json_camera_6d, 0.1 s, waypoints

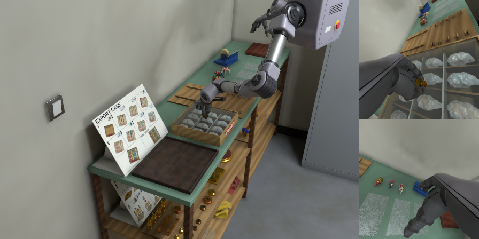R 527 -571 2389, 0 86 51, -69 -37 62, 96, tips 15 -12 123, 26 105 124, 5 106 125, -16 106 122, -40 102 103. L 143 -23 1987, -1 85 53, 15 53 -84, 12, tips 15 -33 124, 22 -61 126, 5 -60 125, -12 -43 56, -28 -40 51. Base. Camera 1081, 0 -86 -51
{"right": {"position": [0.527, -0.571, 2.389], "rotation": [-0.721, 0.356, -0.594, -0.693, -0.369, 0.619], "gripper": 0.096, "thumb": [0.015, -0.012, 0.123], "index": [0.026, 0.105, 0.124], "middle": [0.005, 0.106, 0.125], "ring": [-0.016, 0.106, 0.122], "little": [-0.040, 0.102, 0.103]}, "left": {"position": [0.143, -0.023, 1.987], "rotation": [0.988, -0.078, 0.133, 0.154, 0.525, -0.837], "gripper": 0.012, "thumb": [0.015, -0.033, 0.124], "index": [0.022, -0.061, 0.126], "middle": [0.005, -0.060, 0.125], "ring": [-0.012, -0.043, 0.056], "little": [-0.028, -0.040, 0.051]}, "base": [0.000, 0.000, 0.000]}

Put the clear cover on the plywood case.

{"right": {"position": [0.527, -0.571, 2.389], "rotation": [-0.721, 0.356, -0.594, -0.693, -0.370, 0.619], "gripper": 0.096, "thumb": [0.015, -0.012, 0.123], "index": [0.026, 0.105, 0.124], "middle": [0.005, 0.106, 0.125], "ring": [-0.016, 0.106, 0.122], "little": [-0.040, 0.102, 0.103]}, "left": {"position": [0.143, -0.019, 1.987], "rotation": [0.988, -0.076, 0.134, 0.154, 0.528, -0.835], "gripper": 0.000, "thumb": [0.018, -0.049, 0.119], "index": [0.021, -0.050, 0.122], "middle": [0.005, -0.053, 0.122], "ring": [-0.012, -0.042, 0.056], "little": [-0.027, -0.039, 0.052]}, "base": [0.000, -0.001, 0.000]}
